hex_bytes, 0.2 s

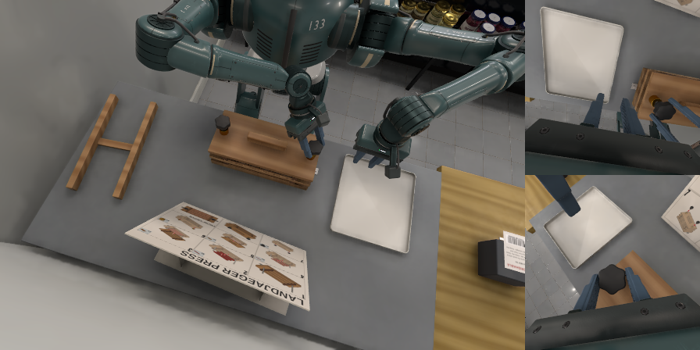R 186 684 348, 39 83 -40, -72 0 -69, 45. L 303 633 288, 0 100 0, -95 0 32, 30. Base. Camera 835, 5 93 36, 100 -6 0

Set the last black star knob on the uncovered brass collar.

7E4800830800800800AE7800800800800800800B91800800800
